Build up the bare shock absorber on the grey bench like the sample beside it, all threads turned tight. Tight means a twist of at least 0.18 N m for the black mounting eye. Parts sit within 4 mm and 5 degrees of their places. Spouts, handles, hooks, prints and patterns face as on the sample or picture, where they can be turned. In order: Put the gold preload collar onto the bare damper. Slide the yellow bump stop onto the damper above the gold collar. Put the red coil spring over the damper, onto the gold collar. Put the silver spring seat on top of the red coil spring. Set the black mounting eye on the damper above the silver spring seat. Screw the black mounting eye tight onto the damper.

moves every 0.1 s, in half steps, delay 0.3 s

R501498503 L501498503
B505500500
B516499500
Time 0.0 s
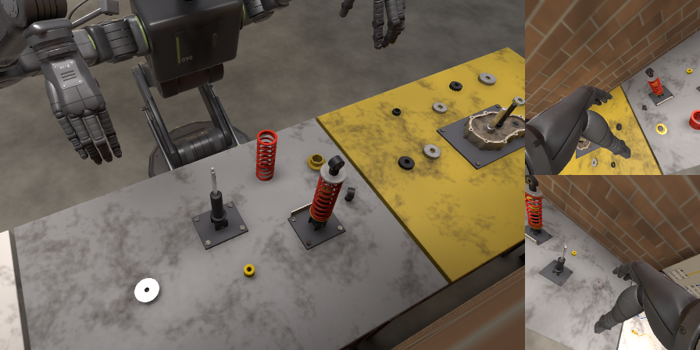C554 R433624363500600500549500413096t515488623i521606624m504606625r487607622l472604602e363623408 L553602416500600500451500587096t515512623i521394624m504394625r487393622l472396602e557599499

B528499500
B534499500
B532499500
B520499500
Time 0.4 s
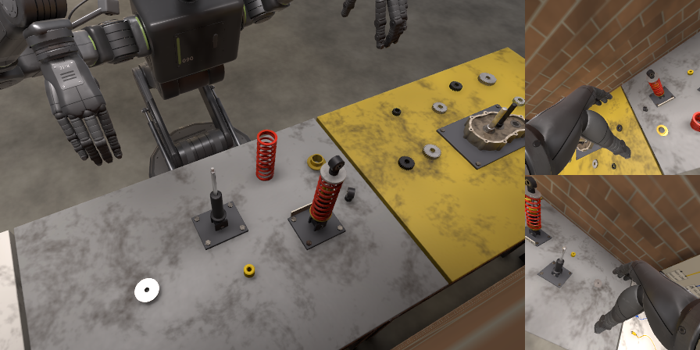C554 R434623360500600500549500413096t515488623i521606624m504606625r487607622l472604602e365623405 L554601413500600500451500587096t515512623i521394624m504394625r487393622l472396602e558599497

hold
hold
hold
hold
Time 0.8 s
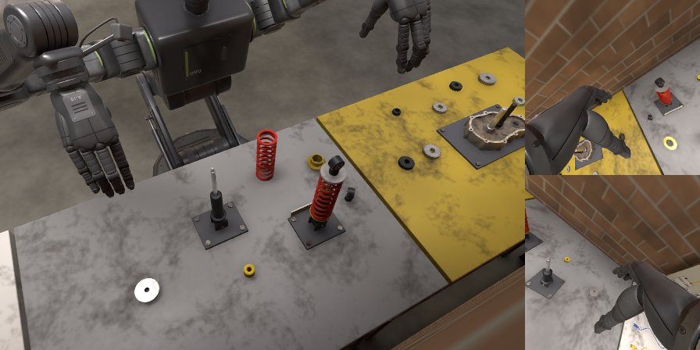C554 R441625347499600501549501413096t515488623i521606624m504606625r487607622l472604602e371623394 L561603400499600501451499587096t515512623i521394624m504394625r487393622l472396602e563600485

hold
hold
hold
hold
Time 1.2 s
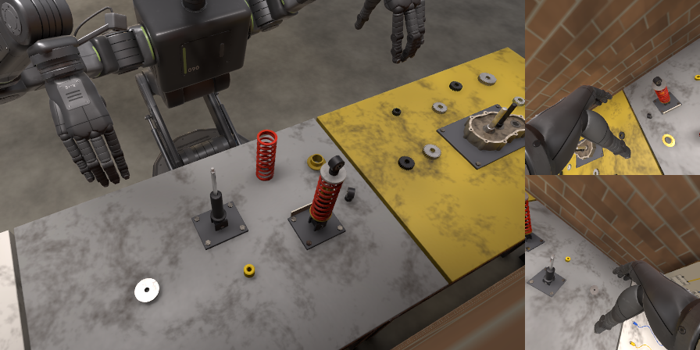C554 R439623350500600500549500413096t515488623i521606624m504606625r487607622l472604602e370623395 L559601403500600500451500587096t515512623i521394624m504394625r487393622l472396602e563599486

hold
hold
hold
R502498501 Li499500500m500507500r500502500
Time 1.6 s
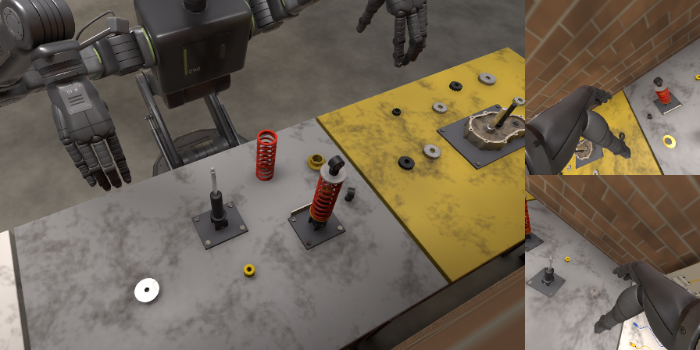C554 R439624350500600500549500413096t515488623i521606624m504606625r487607622l472604602e370623394 L560601403500600500451500587096t515512623i521394624m504394625r487393622l472396602e563599486

Li497500500m500533494r500520501l501508504
Li495500500m501555473r501551487l503537506
Lm502549457r502561457l507561486
Li497500500m502525462r502539448l506551460
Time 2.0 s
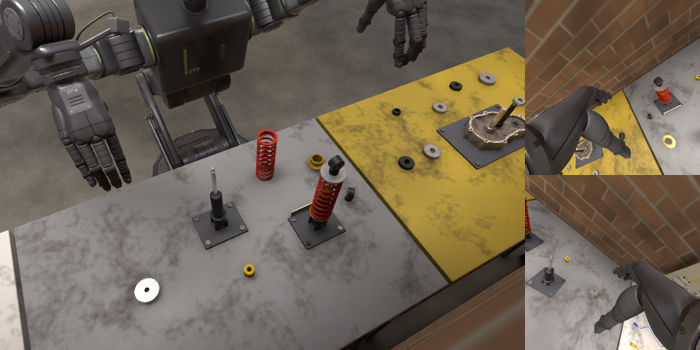C554 R440624349500600500549500413096t515488623i521606624m504606625r487607622l472604602e370623394 L560602402500600500451500587096t515512623i520394624m504400625r488395622l472396602e563600486

Lm501507480r502513465l504524457
L501498503m500502493r501501488l500503472
Lm500501495l500500492
L499500504t500498501i500507502m500500496r500499496l500499496
